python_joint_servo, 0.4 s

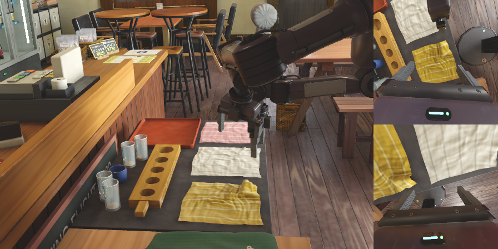R joints -4 1 -16 94 14 -89 1, 419 -145 111, 0 0 -100, 0 -100 0, 110. L joints 66 33 -88 101 -65 -21 46, 442 33 229, 12 -26 -96, -96 21 -17, 110. Torso joints 945. Base. Camera 138 1267 744, 33 -87 -35, -94 -34 -5
right.servo_j([-0.075, 0.019, -0.277, 1.638, 0.253, -1.559, 0.024])
right.gripper.move(0.110)
left.servo_j([1.149, 0.583, -1.531, 1.765, -1.133, -0.368, 0.796])
left.gripper.move(0.110)
torso.move(0.945)
base.move(0.000, 0.000, 0.000)

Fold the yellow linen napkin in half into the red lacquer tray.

right.servo_j([-0.075, 0.017, -0.275, 1.633, 0.253, -1.554, 0.023])
left.servo_j([1.408, 0.630, -1.754, 1.766, -1.174, -0.181, 1.041])
torso.move(0.946)
